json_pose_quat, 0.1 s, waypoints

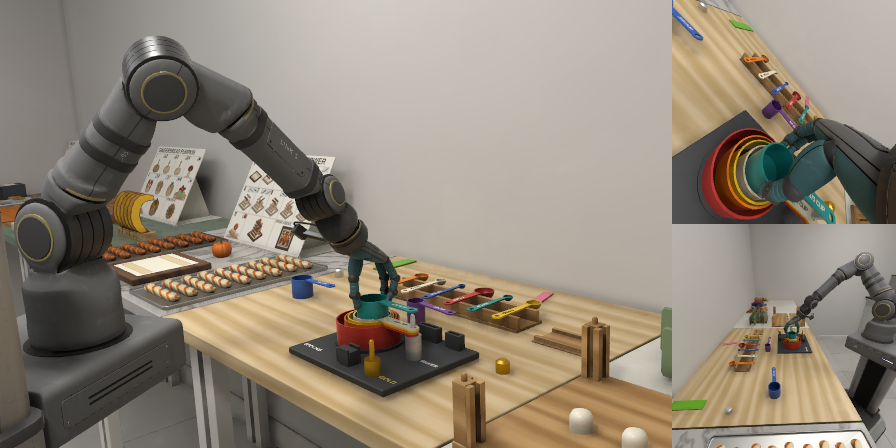R 401 -322 94, -2 0 -100, 88 -48 -2, 49, tips 13 9 105, 18 70 106, 3 70 105. Base. Camera -657 -732 444, 90 40 -19, 39 -92 -6
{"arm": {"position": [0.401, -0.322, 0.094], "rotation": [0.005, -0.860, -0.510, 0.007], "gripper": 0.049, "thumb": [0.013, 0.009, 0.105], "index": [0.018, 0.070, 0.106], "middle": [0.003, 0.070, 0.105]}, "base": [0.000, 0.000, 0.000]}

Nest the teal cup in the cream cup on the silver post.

{"arm": {"position": [0.401, -0.324, 0.090], "rotation": [0.003, -0.858, -0.513, 0.001], "gripper": 0.034, "thumb": [0.012, 0.022, 0.104], "index": [0.018, 0.061, 0.104], "middle": [0.004, 0.065, 0.104]}, "base": [0.000, 0.001, 0.000]}
